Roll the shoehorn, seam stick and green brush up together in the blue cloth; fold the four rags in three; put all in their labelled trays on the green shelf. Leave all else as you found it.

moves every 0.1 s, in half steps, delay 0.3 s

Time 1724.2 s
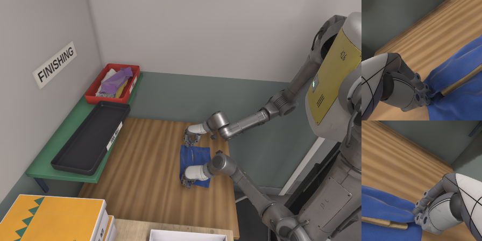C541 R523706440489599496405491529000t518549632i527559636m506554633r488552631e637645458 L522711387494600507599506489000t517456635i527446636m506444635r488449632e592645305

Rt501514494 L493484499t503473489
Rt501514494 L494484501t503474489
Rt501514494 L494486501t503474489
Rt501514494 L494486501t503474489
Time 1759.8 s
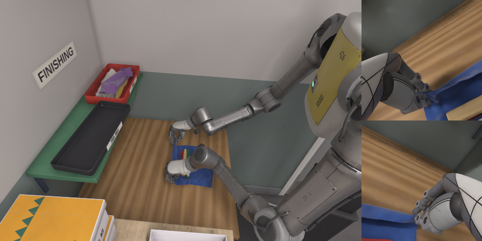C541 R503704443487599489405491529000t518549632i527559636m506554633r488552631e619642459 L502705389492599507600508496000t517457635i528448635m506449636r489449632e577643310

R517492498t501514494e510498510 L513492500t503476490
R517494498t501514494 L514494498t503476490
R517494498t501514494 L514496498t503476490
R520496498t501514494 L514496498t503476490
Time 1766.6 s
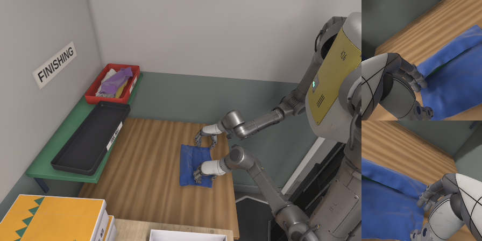C541 R544704437496600493404498529045t514521634i525581635m507582635r489582632e654644459 L540704388499600507599502489038t514476634i525422635m507422635r488422631e599645301

R506510499t500504500r500496500e502498504 L503510500t501497500m500502500r500502500
R508512499502500501500t501510499i499495500m500498500 L504512501m499500500r500503500
R507512501t500503500i500497500m500497500 L503512500500502503500t501493499i500503500m500501500r500505500
R508512499i500499500m500499500r500497500 L504512498t500499500i500501500m500501500r500501500
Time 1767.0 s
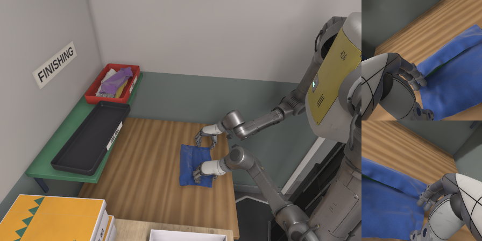C541 R544704437496600493404498529047t513519634i525582635m507582635r489583631e654644459 L540704388499600507599502489046t513480634i525418635m507418635r488417631e600645301

R506510499t500504500i500498500m500498500r500496500 L504512498t500497500i500504500m500505500r500503500
R504510498500500503500t500500501i500499500r500499500 L503510500i500505500m500505500r500503500
R503510500t500502500i500496500m500495500r500498500 L503510500t500501500i500502500m500502500
R503510500t500506499i500496500m500498500 L502508501t500494499i500503500m500501500
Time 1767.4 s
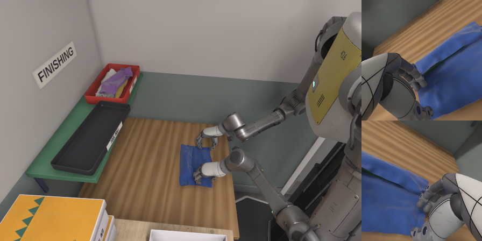C541 R545707437496600494404498529039t514524634i525579635m507580635r489578631e655644459 L541707388498600507599503488039t514475634i525420635m507420635r488421631e600645301

R501508498t500501500i500499500 L501508498t500499500i500501500m500501500
R501508498t500501500i500499500m500499500 L501508498t500495499i500503499m500502499
R500508500t499497500 L501510498t500502500i500501500m500502500
R500508500 L500508500i500499500m500501500
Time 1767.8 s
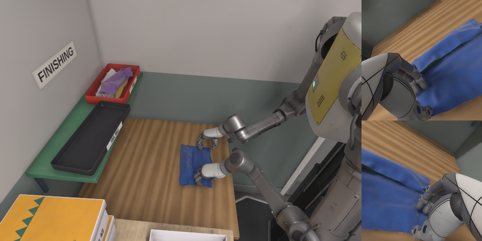C541 R545710437494600494404497529032t515528634i525575635m506576635r489576631e655644458 L541709388498600507599503488034t515474634i525424635m506423635r488425631e600645302

R501506498 L500506500
Li500499500
Lr500501500
Lt500495500i500503500m500501500r500505500
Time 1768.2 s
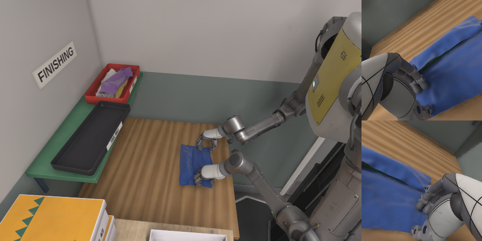C541 R545712437494600494404496529031t515528634i525574635m506575635r489575631e655645457 L541711388498600507599503488031t515472634i525426635m506425635r488425631e600645302

Rt500498501 Lt501490498i499506499m500503499r500505500
Rt500499501i500499500m500498500r500498500 Lt501484496i499509498m500505499r500504500
Rt500503500i500498500m500499500r500496500 L503500500500498503500t501481494i499511497m500507498r500503500
R504504498502500501500t501513497i499492498m500496499r500494500 L504500498t501486496i500509498m500506499r500503500
Rt502523493i499487497m500493498r500495500 Lt500490497i500507498m500505499r500503500
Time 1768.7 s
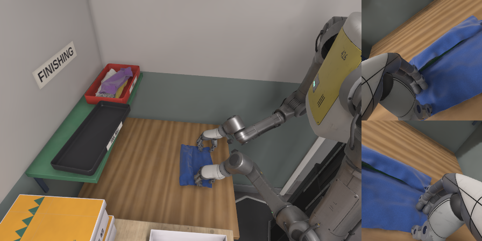C541 R545712437495600494404497529031t515528634i525574635m506575635r489575631e655645457 L541712388498600507599503488028t515471634i525427635m506426635r488428631e600645302

R504502498500500503500t502523492i499487496m500492497r500496500 L504498498t497516506i501492503m500497502r500499500
R504500498500500503500t500515495i499491498m500494499r500497500 L503498500500500503500t497514505i501493503m500497502r501500500
R506500499t499507498m500496500r500497500 L504498501t498512504m500499501r500501500
R504500498500500503500t499505499i499494499m500497500r500497500 Lt499500500m500500501r500503500
